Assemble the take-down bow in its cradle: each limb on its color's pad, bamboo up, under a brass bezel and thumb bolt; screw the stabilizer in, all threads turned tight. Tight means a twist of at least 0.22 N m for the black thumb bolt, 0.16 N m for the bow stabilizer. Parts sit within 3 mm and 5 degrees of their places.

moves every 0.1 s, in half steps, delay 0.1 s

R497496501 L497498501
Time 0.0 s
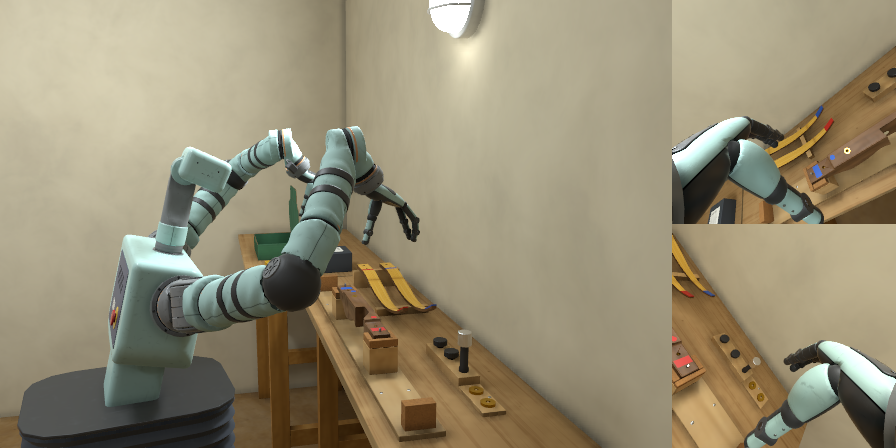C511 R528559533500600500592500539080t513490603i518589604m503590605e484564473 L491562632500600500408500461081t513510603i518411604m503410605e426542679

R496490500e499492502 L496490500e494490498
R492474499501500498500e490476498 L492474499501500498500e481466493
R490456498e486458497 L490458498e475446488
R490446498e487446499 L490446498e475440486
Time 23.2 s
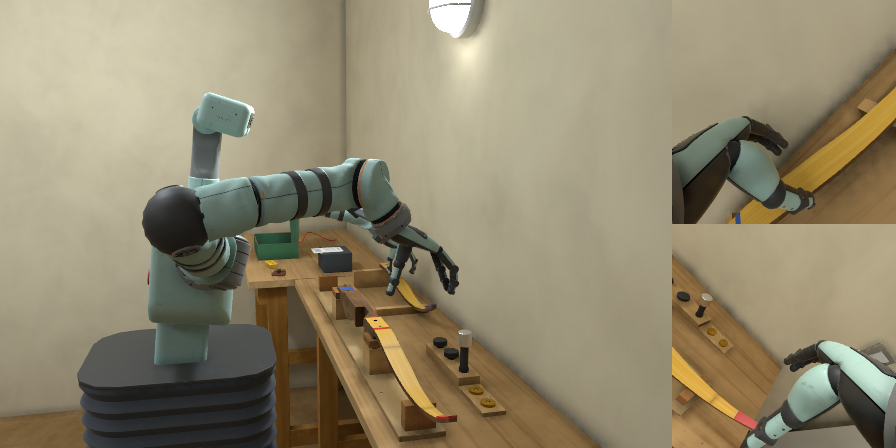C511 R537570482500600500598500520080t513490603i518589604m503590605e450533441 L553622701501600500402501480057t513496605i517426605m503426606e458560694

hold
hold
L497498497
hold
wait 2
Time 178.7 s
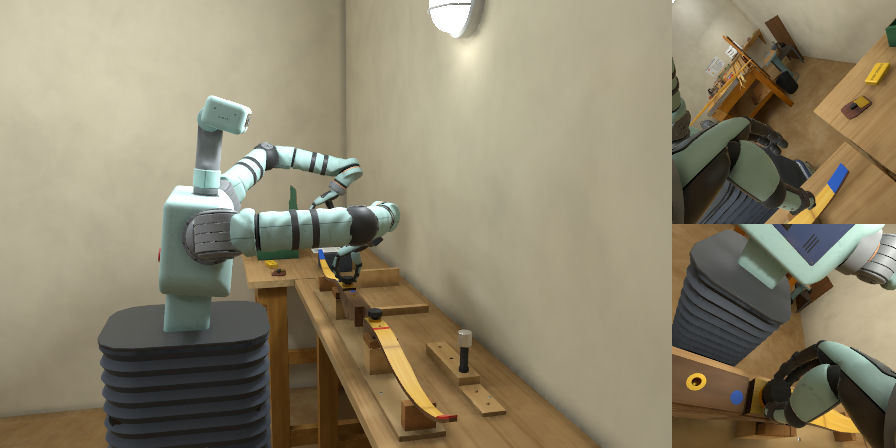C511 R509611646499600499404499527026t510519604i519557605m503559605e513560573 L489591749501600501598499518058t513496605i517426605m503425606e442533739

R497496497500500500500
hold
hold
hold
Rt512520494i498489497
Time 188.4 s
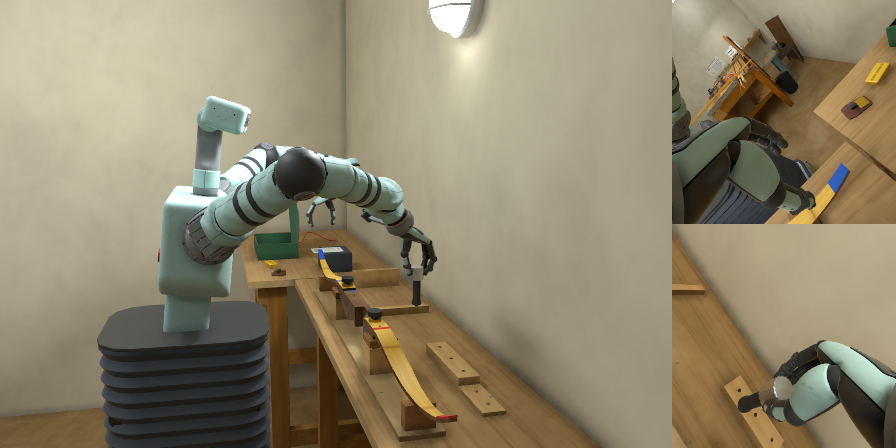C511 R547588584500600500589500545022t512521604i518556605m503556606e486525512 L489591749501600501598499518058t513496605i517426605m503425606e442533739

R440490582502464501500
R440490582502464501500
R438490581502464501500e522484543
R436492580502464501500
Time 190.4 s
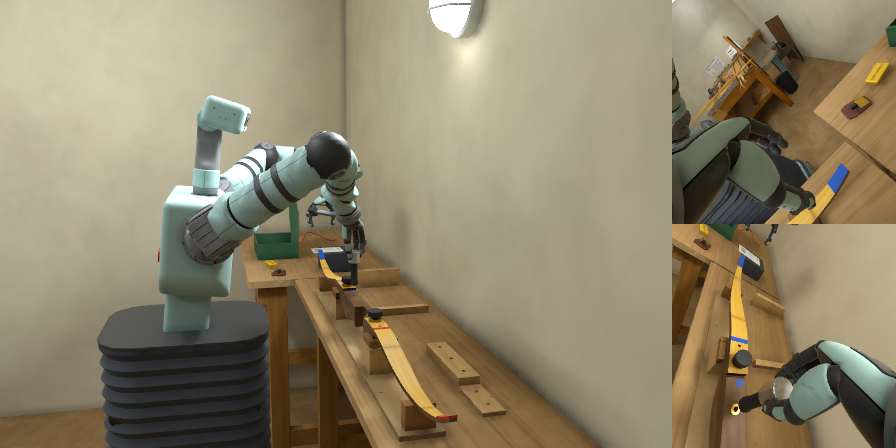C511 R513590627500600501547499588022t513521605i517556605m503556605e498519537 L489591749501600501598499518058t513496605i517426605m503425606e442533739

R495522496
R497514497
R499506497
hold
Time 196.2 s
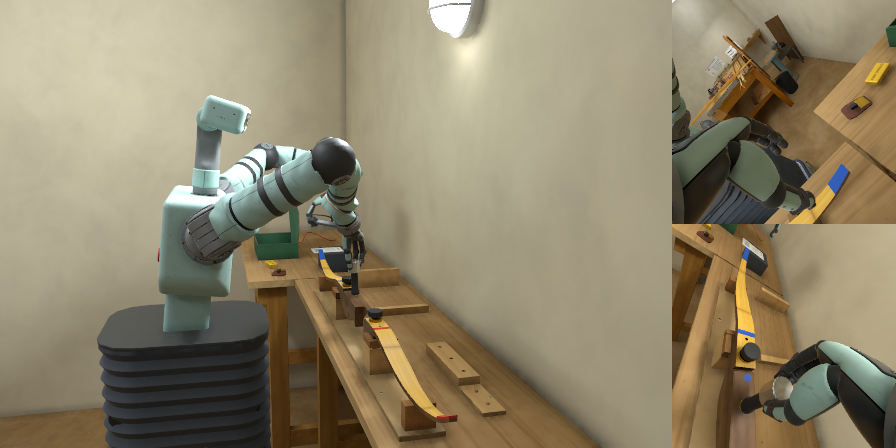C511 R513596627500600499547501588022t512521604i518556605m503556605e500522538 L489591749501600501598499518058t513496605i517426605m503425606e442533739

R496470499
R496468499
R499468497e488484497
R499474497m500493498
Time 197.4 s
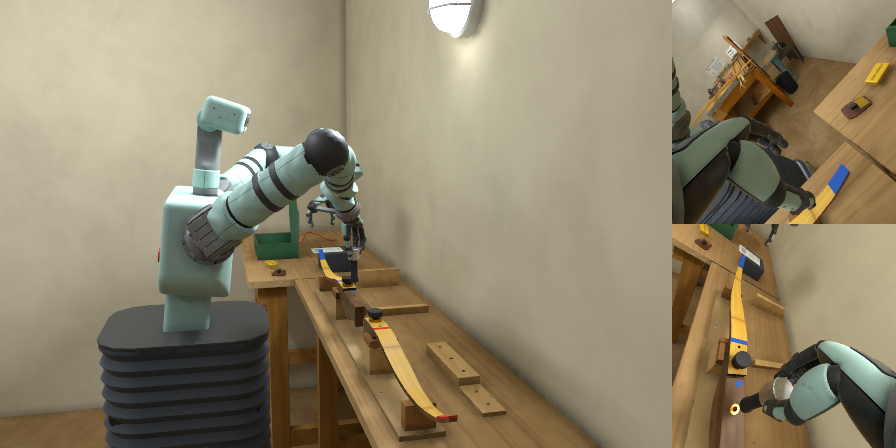C511 R513588627500600499547501588022t512521604i518556605m503556605e497518537 L489591749501600501598499518058t513496605i517426605m503425606e442533739

R497526497
R497524497
R497520497
R497512497
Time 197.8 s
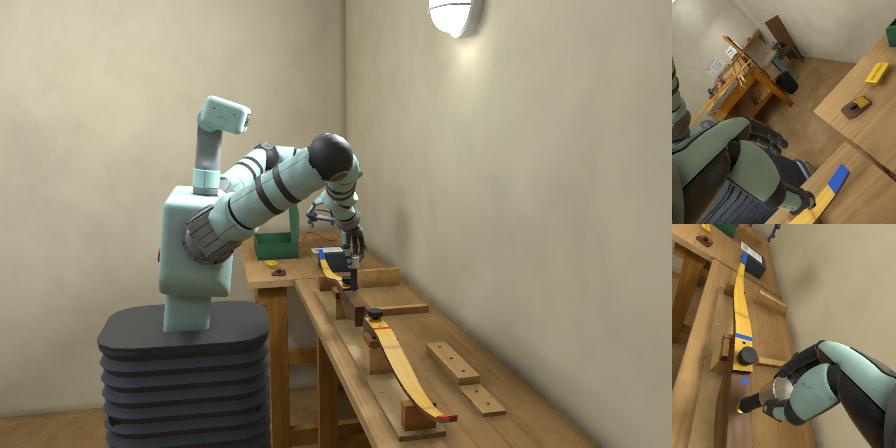C511 R513594627500600500547500588022t512521604i518556605m503556605e499521538 L489591749501600501598499518058t513496605i517426605m503425606e442533739

R499506497
hold
hold
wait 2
R497498497501500498500
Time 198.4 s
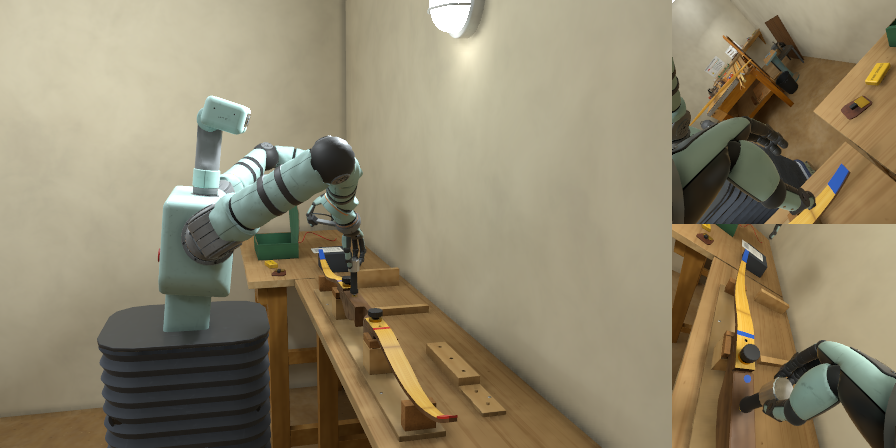C511 R513595627500600500547500588022t512521604i518556605m503556605e500521538 L489591749501600501598499518058t513496605i517426605m503425606e442533739

R497500497
R499502497
hold
R498500499
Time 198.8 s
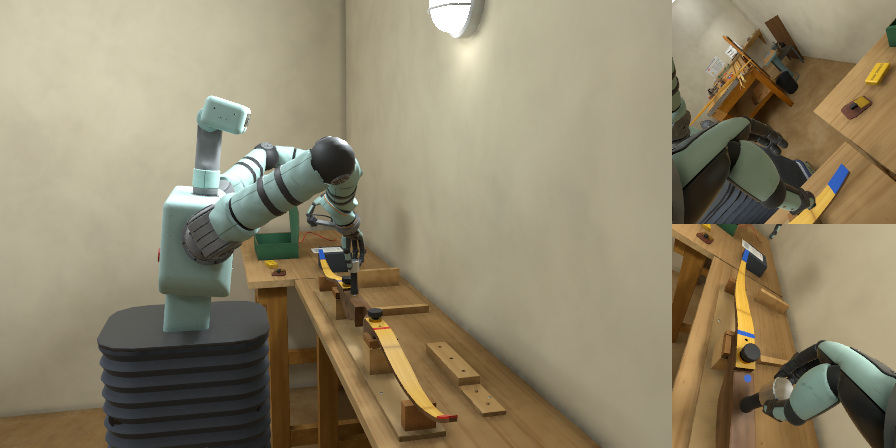C511 R513596627500600500547500588022t512521604i518556605m503556605e500522538 L489591749501600501598499518058t513496605i517426605m503425606e442533739

R498500499
hold
hold
R496498499500524500500
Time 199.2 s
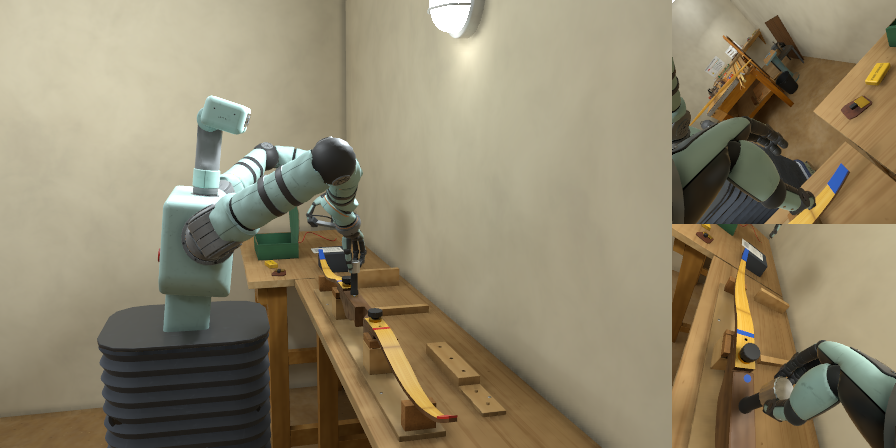C511 R513596627500600500547500588022t512521604i518556605m503556605e500522538 L489591749501600501598499518058t513496605i517426605m503425606e442533739

R498498499500550500500
R498498499500576500500
R500498500501598498500
R500498500501608498500t504520494e495470599
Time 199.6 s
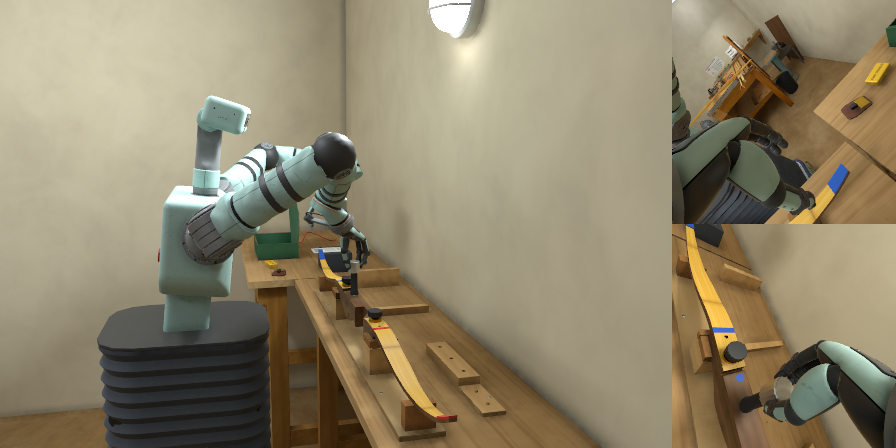C511 R513596627499600500580501560022t511521604i518556605m503556605e501520544 L489591749501600501598499518058t513496605i517426605m503425606e442533739

R501498498501610498500
R501498498499612497500
R499496497499610497500
R499496497501610498500
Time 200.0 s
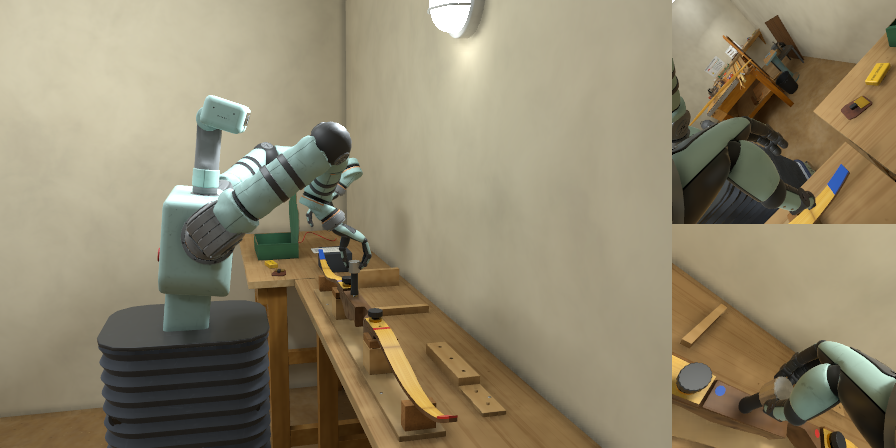C511 R514596627500600500596500471022t512521604i518556605m503556605e498515570 L489591749501600501598499518058t513496605i517426605m503425606e442533739

R500498496501610498500
R500498496500610500500
R498496495500610500500
R498498495498610499500
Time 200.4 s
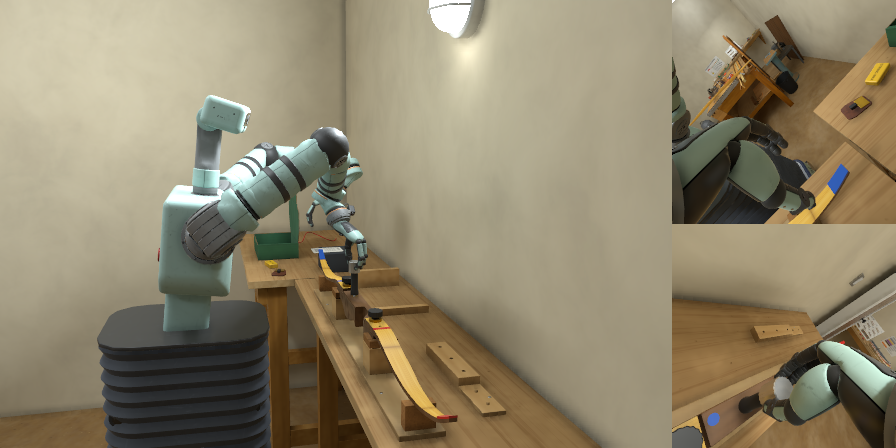C511 R514596627500600501552501414022t512521604i518556605m503556605e498518580 L489591749501600501598499518058t513496605i517426605m503425606e442533739

R498498495498608499500
R497498497500606500500
R496498494502608501500
R496498494500608500500
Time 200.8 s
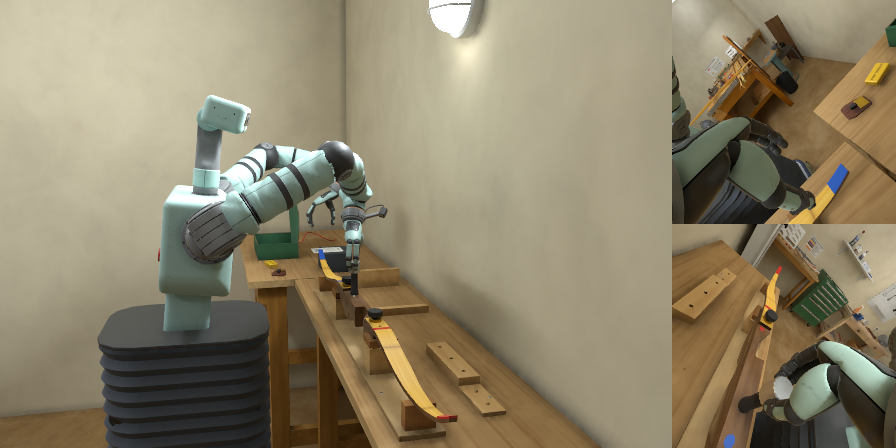C511 R514596626500600501462501408022t512521604i518556605m503556605e503528583 L489591749501600501598499518058t513496605i517426605m503425606e442533739

R497498497500606500500
R495498496500606500500e539556438
R493498495500608500500
R495498496500608500500
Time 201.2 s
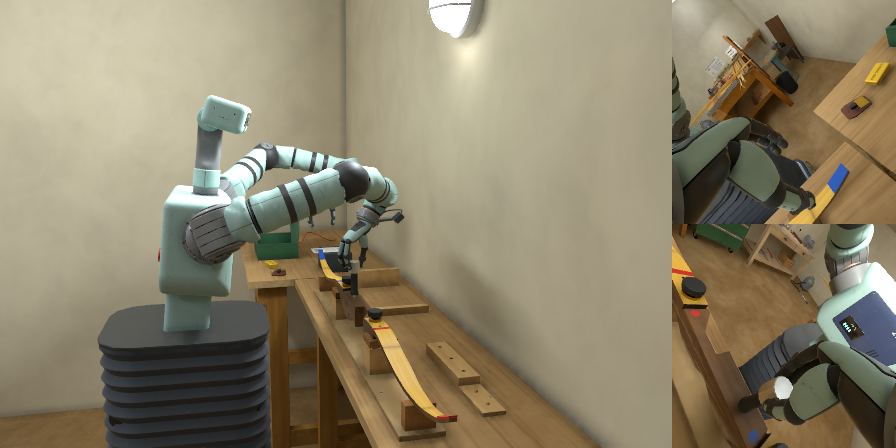C511 R514597626501600500410501456022t513521604i518556605m503556605e508536575 L489591749501600501598499518058t513496605i517426605m503425606e442533739

R495498496502608501500
R495498496502608501500
R494498498502610501500
R494498498502610501500
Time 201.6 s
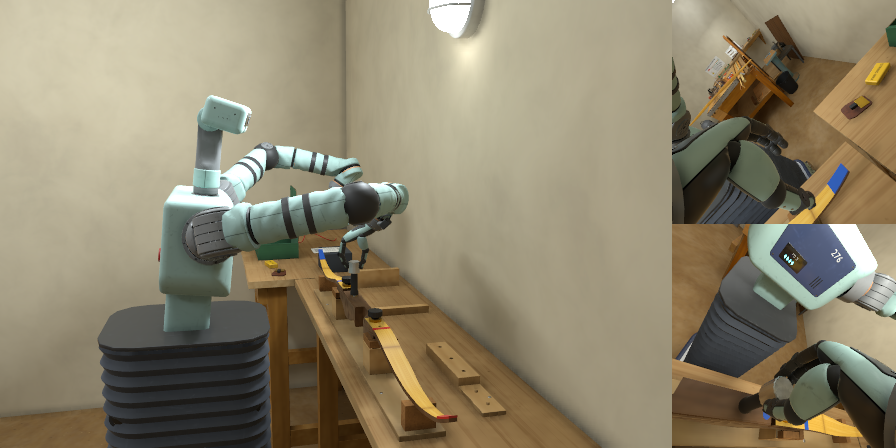C511 R513597626501600500407501536022t512521604i518556605m503556605e513545555 L489591749501600500598499518058t513496605i517426605m503425606e442533739

R496498499502606501500e483496418
R496498499503598499500
R496498500503586499500
R496498500503566499500
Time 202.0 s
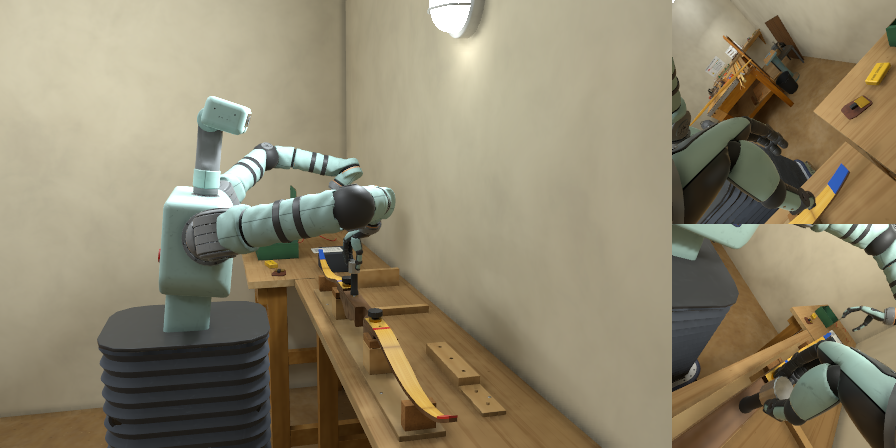C511 R513597626500600500459501591022t512522604i518556605m503556605e509544537 L489591749501600500598499518058t513496605i517426605m503425606e442533739

R496498499503548499500
R496494499500528500500
hold
R496494499
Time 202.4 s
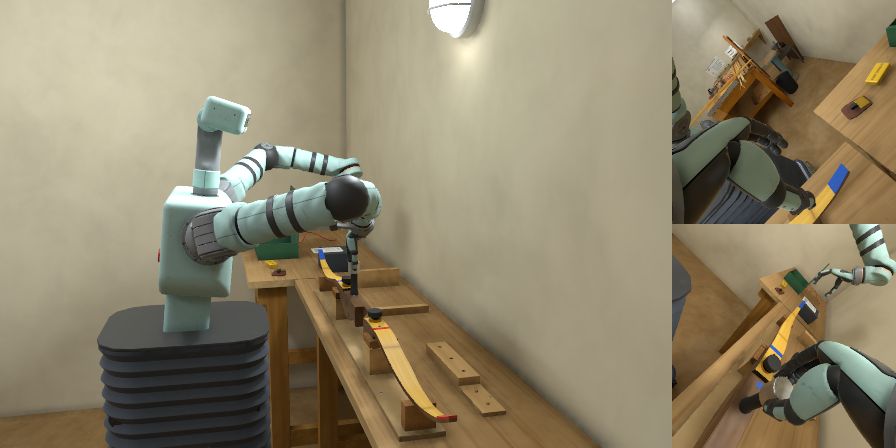C511 R513596627500600500488500599022t512521604i518556605m503556605e506539533 L489591749501600501598499518058t513496605i517426605m503425606e442533739

hold
hold
R496496499t503515496i499490498m501494498
R496500499501498498500t501505499i500497499m500498499
R498500499501492498500t500499500i500501500m500501500
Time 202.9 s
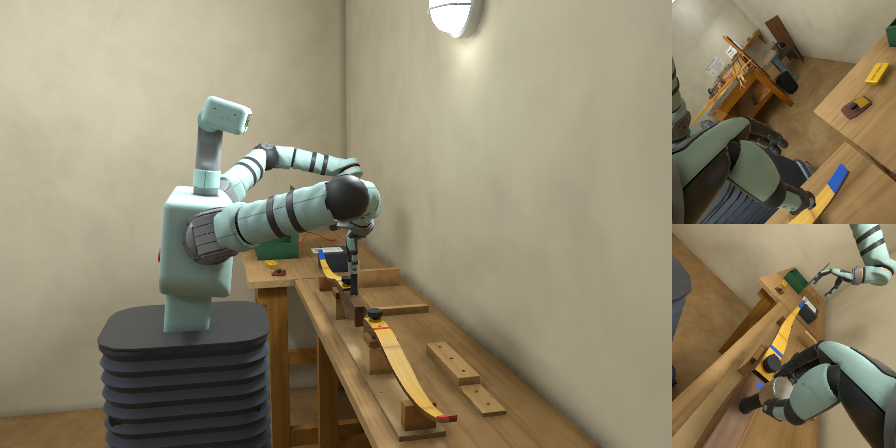C511 R513596627500600500488500599023t512521604i518556605m503556605e506539533 L489591749501600501598499518058t513496605i517426605m503425606e442533739

R499498497500482500500t500499500m500501500
R499498497500462500500t500499500i500502500m500502500
R499500497500442500500t500498500i500503500m500502500
R500500496500418500500t500495500i500506500m500506500
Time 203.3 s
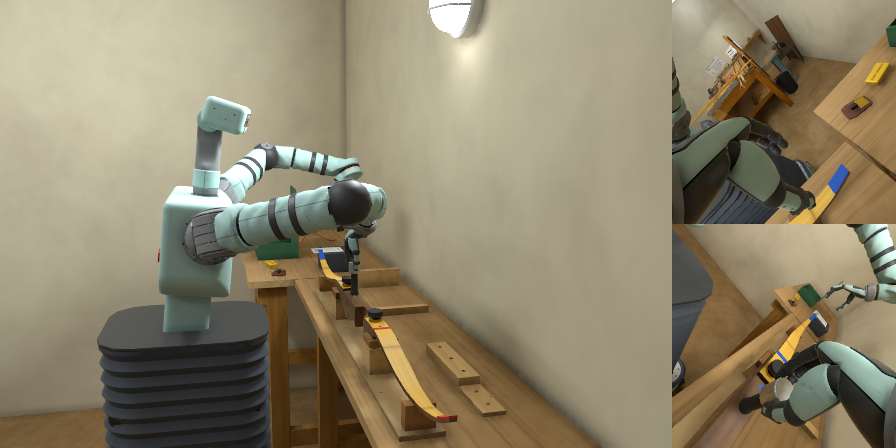C511 R513597627501600500467500594027t512519605i518558605m503558605e508542534 L489591749501600501598499518058t513496605i517426605m503425606e442533739

R500498496500396500500t500495500i500504500
R499496497500388500500t500497500i500503500m501503500
R498496499498386499500
R498496499498386499500t500501500
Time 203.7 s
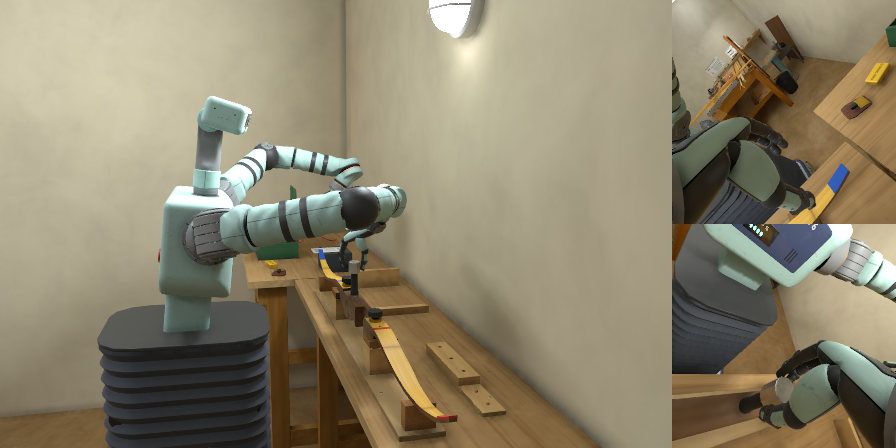C511 R513597626501600501410500544036t512514605i518563605m503564605e512546547 L489591749501600501598499518058t513496605i517426605m503425606e442533739

R498496499498388499500
R499498497498388499500
R500498496499388497500
R500496496497386497500
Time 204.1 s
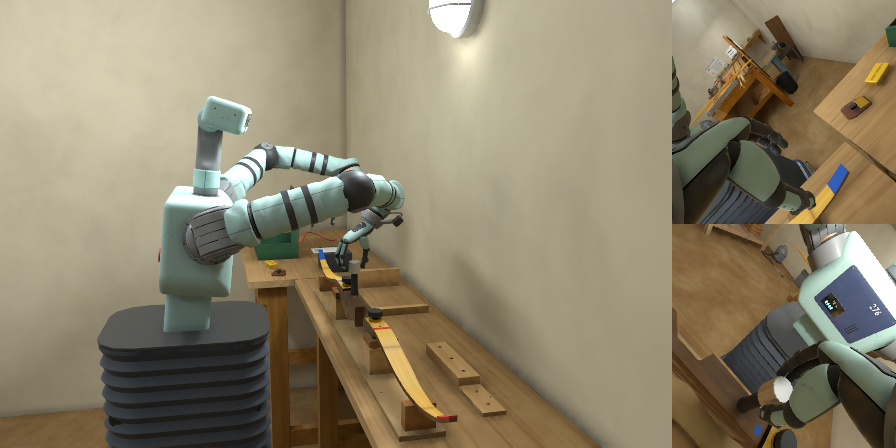C511 R513597626499600502408500461035t512515605i518563605m504564605e511540568 L489591749501600501598499518058t513496605i517426605m503425606e442533739

R501496498497386497500
R501496498499388497500
R500496496499388497500
R500496496500386496500
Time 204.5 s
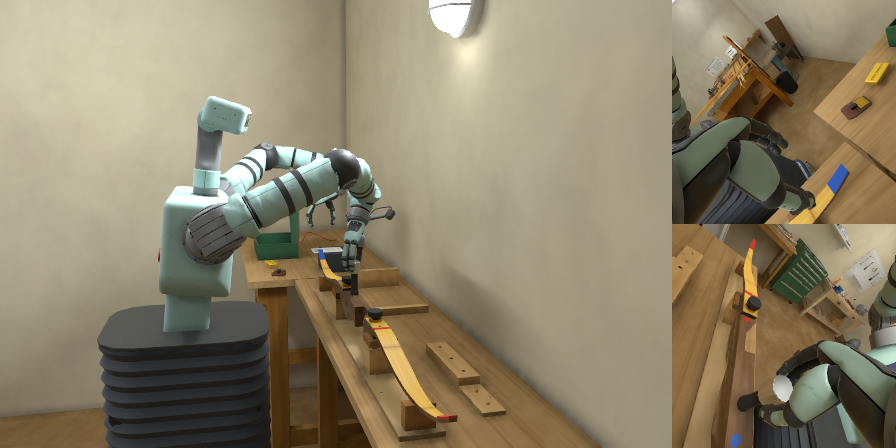C511 R514597627499600501468501405035t512515605i518563605m504564605e504530582 L489591749501600500598499518058t513496605i517426605m503425606e442533739

R501496498500386496500
R501496498499386497500
R499496497498388499500
R498496499500390500500
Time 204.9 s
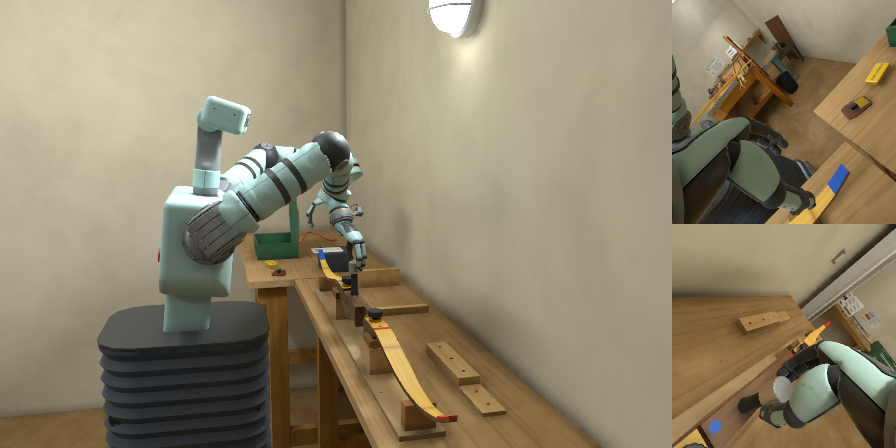C511 R514597627500600500552500415035t512515605i518563605m504564605e498520582 L489591749501600500598499518058t513496605i517426605m503425606e442533739

R498496499500390500500
R496496499500388500500
R496498499502388501500
R497498497502390501500
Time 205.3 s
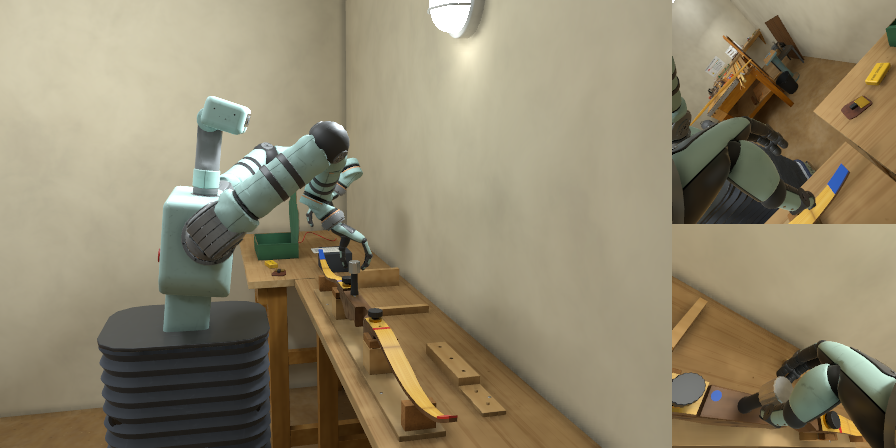C511 R514597627500600499599500484035t512515605i518563605m504564605e498514570 L489591749501600500598499518058t513496605i517426605m503425606e442533738

R497498497502390501500
R497498497501390503500
R498498495501392503500
R500498496502414501500
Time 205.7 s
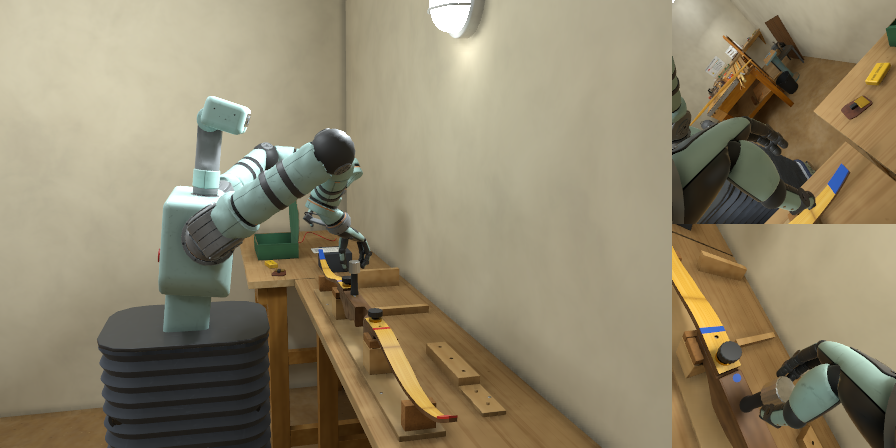C511 R513597627500600499577500564035t512515605i518563605m504564605e500518548 L489591749501600501598499518058t513496605i517426605m503425606e442533739

R501496496502440501500
R501498498502468501500
hold
R499498497501500503500
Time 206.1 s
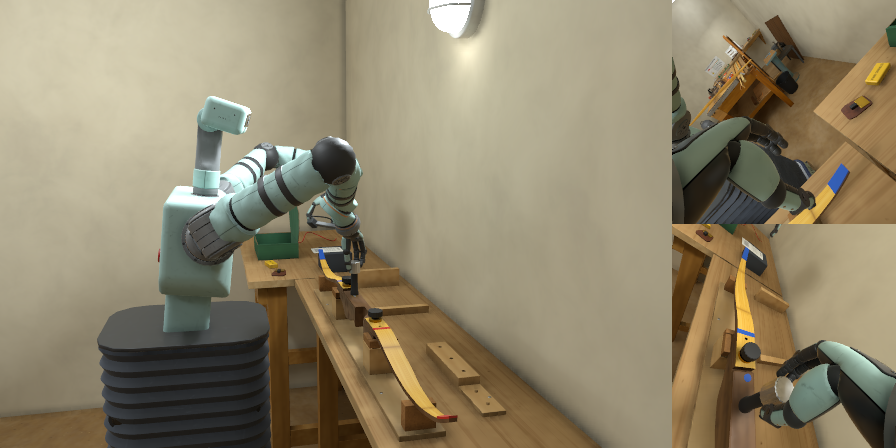C511 R513597627501600500547499588035t512515605i518563605m504564605e500522539 L489591749501600501598499518058t513496605i517426605m503425606e442533739

hold
R499498497
Rt500503500i500497500m500497500
Rt500506500i500495500m500495500
Rm500495500
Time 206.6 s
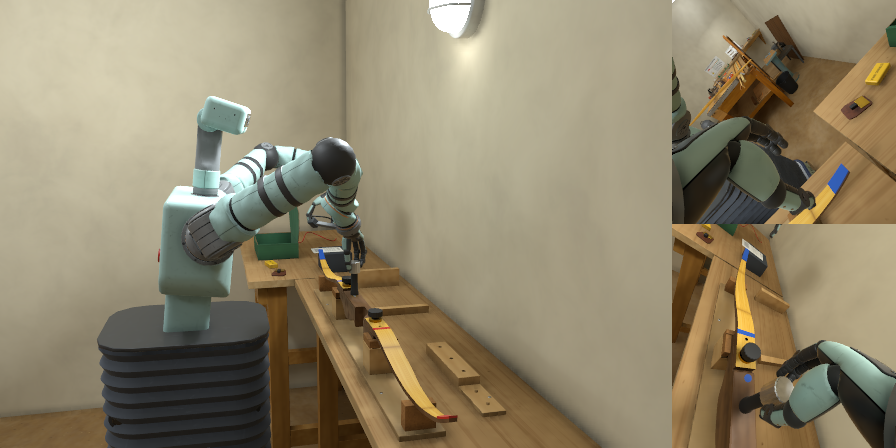C511 R513597627500600500547500588032t512517605i518562605m504562605e500522538 L489591749501600501598499518058t513496605i517426605m503425606e442533739

R499498497t500505500i500495500m500494500
Rt501500500i500495500m500495500
Rt501504499i500499500m500499499
R499498497500502500500t501512497i500495498m500497498
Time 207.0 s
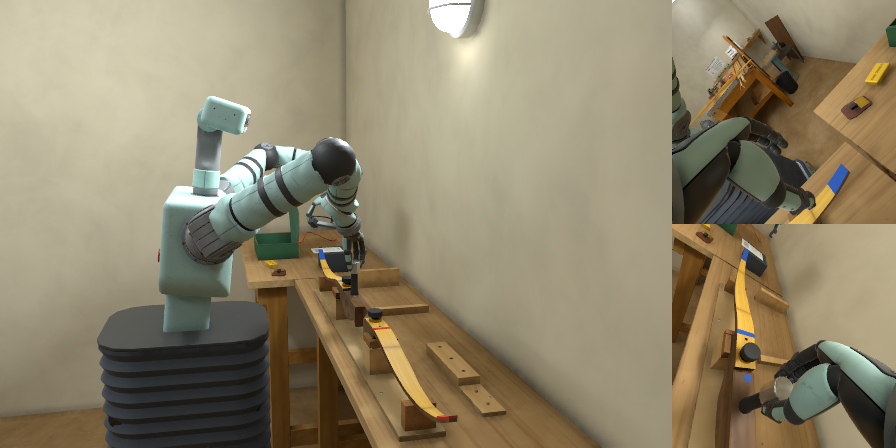C511 R513597627500600500547500588025t513519605i518557606m504557606e500522538 L489591749501600501598499518058t513496605i517426605m503425606e442533739

R497498497500508500500t501520495i499490497m500495498
R499496497500518500500t502521494i499488497m500493498
R499496497500538500500i499488497m500492498
R498498499500560500500i500487496
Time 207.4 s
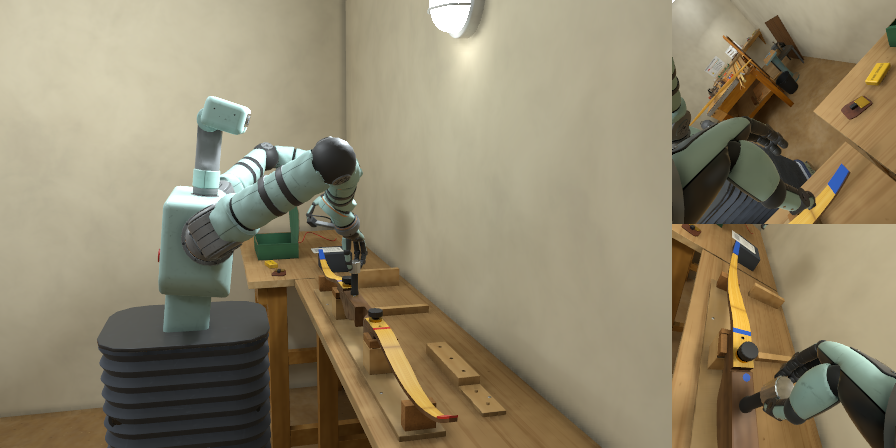C511 R513597627500600500556500583022t513522604i518557605m503558605e501522539 L489591749501600501598499518058t513496605i517426605m503425606e442533739

R500498500500586500500
R501496498501604498500t501520493
R501496498499614497500e491470610
R501496498498618499500
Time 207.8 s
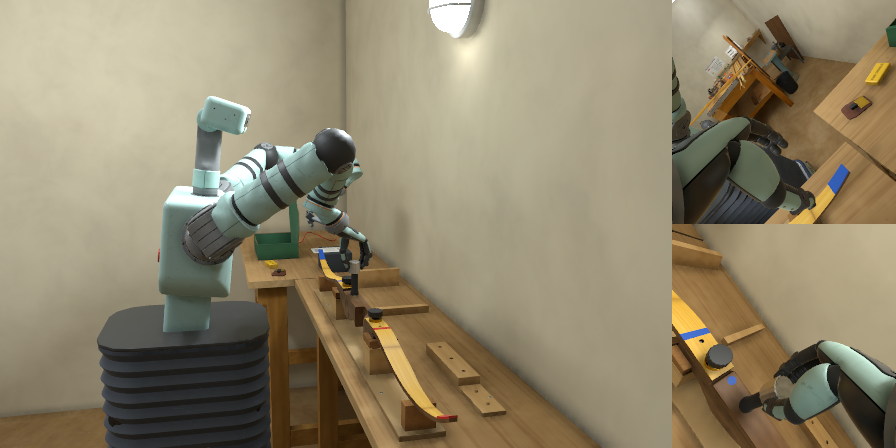C511 R514597627499600501596500529022t513522604i519556605m503557605e501518552 L489591749501600501598499518058t513496605i517426605m503425606e442533739

R500496496498618499500
R500496496498616499500
R500496496498616499500
R498496495501616498500
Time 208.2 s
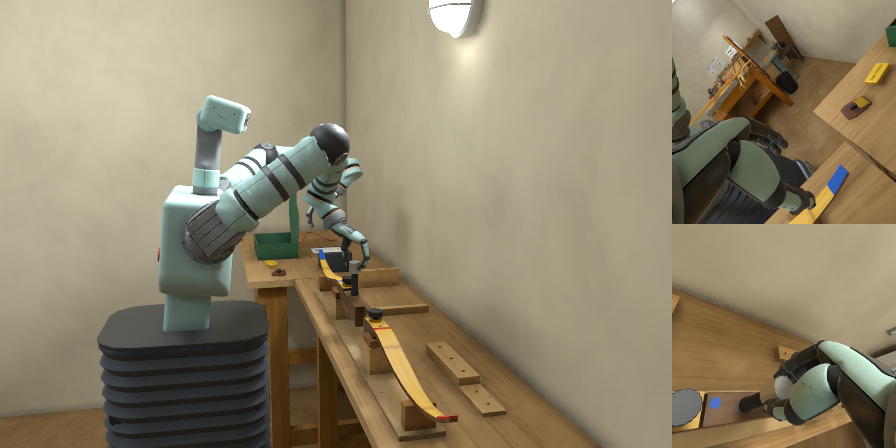C511 R514597627500600500583500444022t512522604i519556605m503557606e498516573 L489591749501600501598499518058t513496605i517426605m503425606e442533739

R498496495501616498500
R498496495500614500500
R496496494500614500500
R495498496500614500500
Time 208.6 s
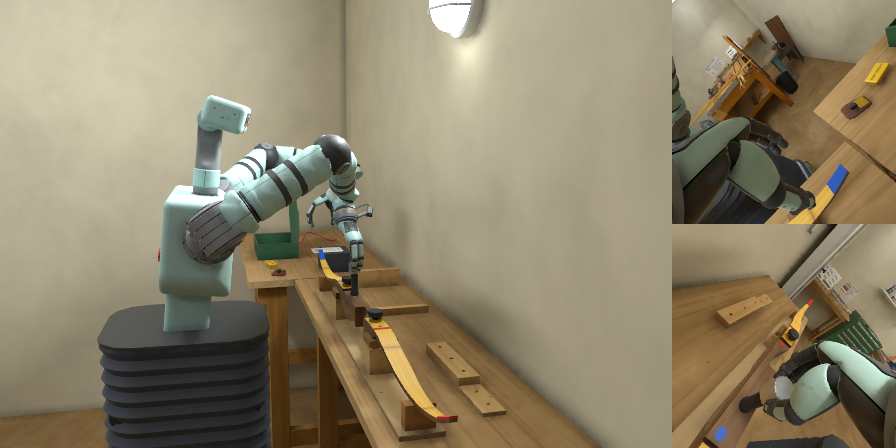C511 R514597627500600500508500400022t512522604i519556605m503557606e499522584 L489591749501600501598499518058t513496605i517426605m503425606e442533739

R497498497502614501500
R497496497502614501500
R495496496500614500500t503520494m501492497
R495498496500614500500
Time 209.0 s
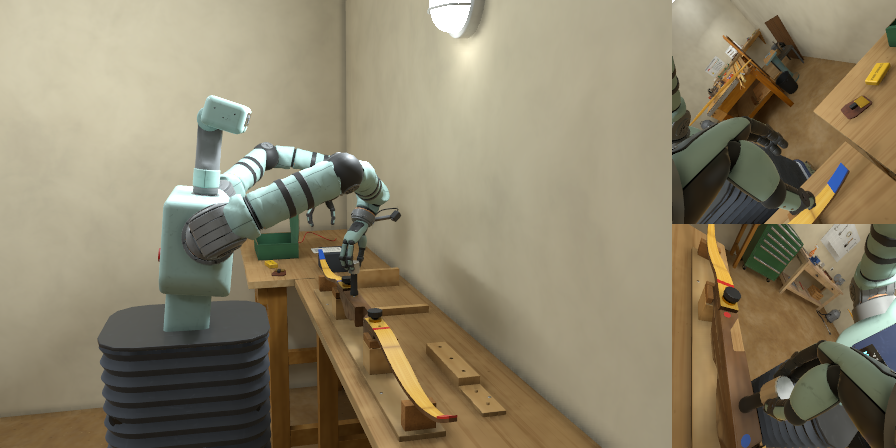C511 R514597626500600500428501430022t512522604i519556605m503557606e505532580 L489591749501600501598499518058t513496605i517426605m503425606e442533739

R495498496500616500500
R495498496500612500500
R494496498502584501500e514538426
R496496499502554501500
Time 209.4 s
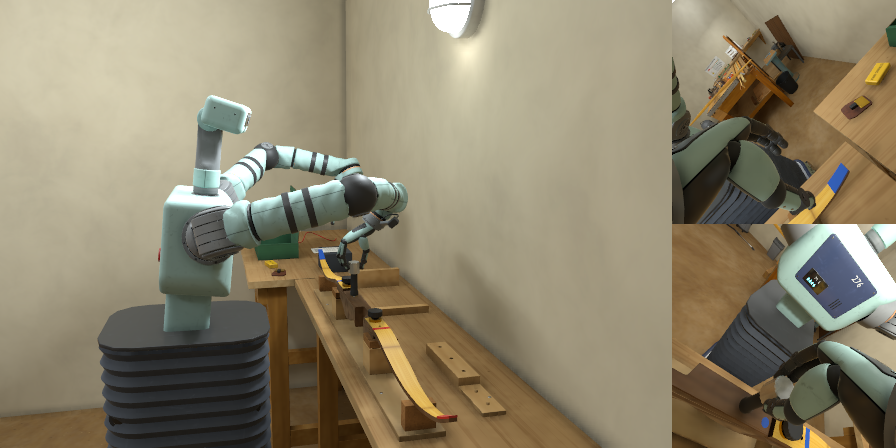C511 R514597626500600499400500506022t512522604i519556605m504557605e512542563 L489591749501600501598499518058t513496605i517426605m503425606e442533739

R496496499502540501500
R496496499500538500500
R496498499500538500500
R496496499501544498500
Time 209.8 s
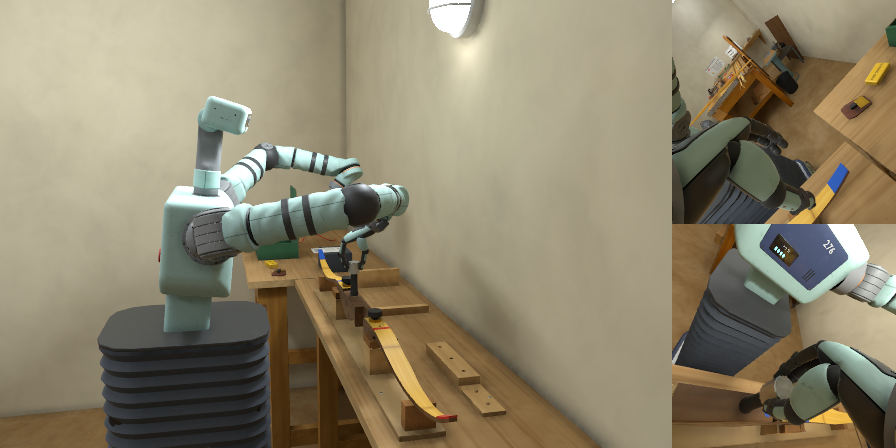C511 R513597626500600499409500541022t512521604i519556605m504557605e513546551 L489591749501600500598499518058t513496605i517426605m503425606e442533739

R496498499501570498500
R496498499502598501500
R496496499502600501500
R496498499502586501500
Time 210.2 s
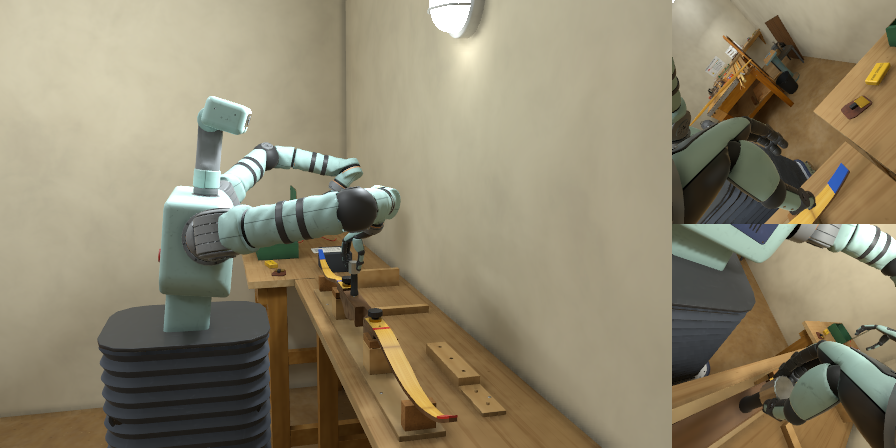C511 R513597626500600500444501583022t512521604i519556605m504557605e511546541 L489591749501600500598499518058t513496605i517426605m503425606e442533739

R498498499502568501500t504521493i498489496
R498496499502550501500
R496496499500528500500
hold
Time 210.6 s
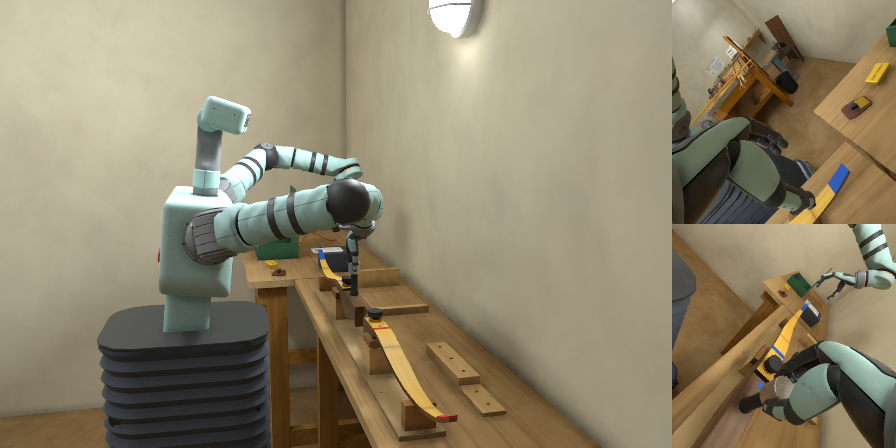C511 R513597627500600500486500599022t513522604i518556605m504557605e507541533 L489591749501600501598499518058t513496605i517426605m503425606e442533739

hold
hold
Rt502516496i499491498m500494498
R498496499501498498500t501505499i500497499m500498499
R498498499501492498500t500499500i500501500m500501500
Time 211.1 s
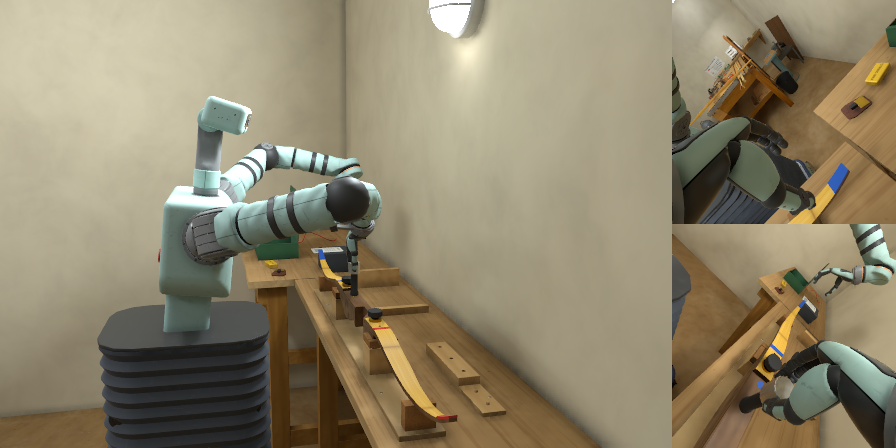C511 R513597627500600500488500599022t513521604i518557605m503557605e507540533 L489591749501600501598499518058t513496605i517426605m503425606e442533739

R497498497500482500500t500499500i500501500
R497498497499462502500t500499500i500502500m500502500
R499498497500442500500t500498500i500502500m500502500
R500498496500418500500t500494500i500505500m500505500
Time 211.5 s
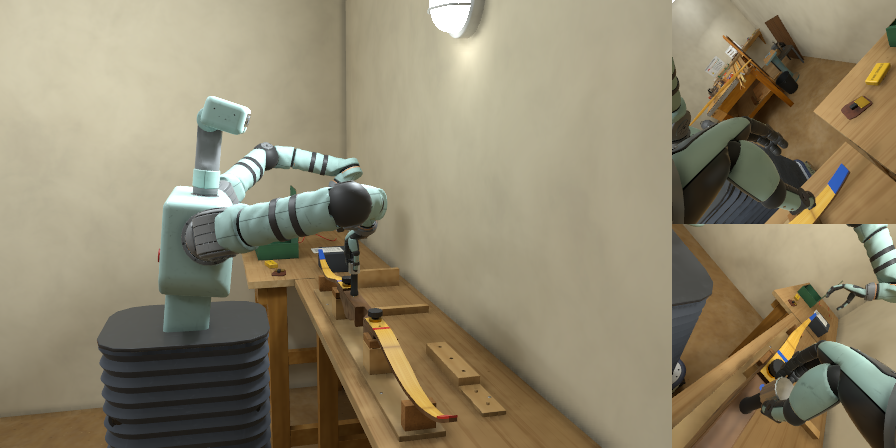C511 R513597627500600500467500594027t513519605i518559605m503559605e508543534 L489591749501600501598499518058t513496605i517426605m503425606e442533739

R500496496500398500500t500495500
R499496497500388500500t500497500
R498498499500386500500
R498498499498386499500
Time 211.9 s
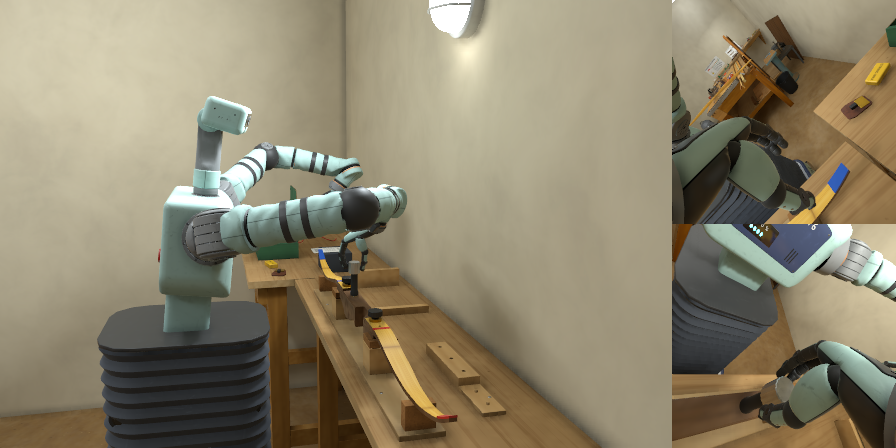C511 R513597626500600501406500535036t513515605i518563605m503564606e513546552 L489591749501600501598499518058t513496605i517426605m503425606e442533739

R499496497499386497500
R499496497499388497500
R499496497499388497500
R501496498499388497500
